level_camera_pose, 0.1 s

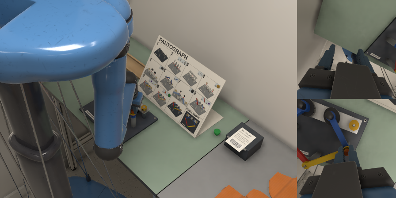R -62 1251 1156, 7 98 20, 95 -1 -31, 15. L -389 1203 1392, 0 100 0, 88 0 -48, 60. Base. Camera 2146, 0 72 70, 100 0 0
R485813539507598520595499469015 L403801598500600500588500452060 B500500500

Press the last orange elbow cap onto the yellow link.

R485813539507598520595500469000
